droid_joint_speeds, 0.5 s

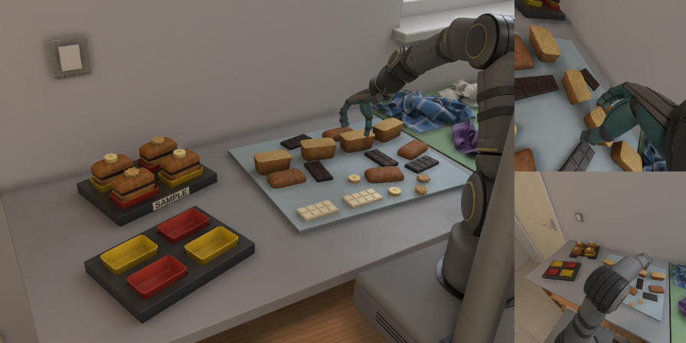R joints 33 27 18 96 25 29 -52, 563 -101 102, 0 0 -100, 97 24 0, 57, tips 13 5 105, 18 74 105, 3 74 105. Torso joints 535. Base. Camera -397 692 693, 76 -41 -51, -47 -88 1

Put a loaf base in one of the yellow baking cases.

[0.12, 0.69, -0.12, -1.13, -0.11, 0.54, -0.09, 0.30, 0.000, 0.000, 0.000, 0.000, 0.000, 0.000, 0.000, 0.000, 0.000, 0.000, 0.000, 0.000, 0.000]
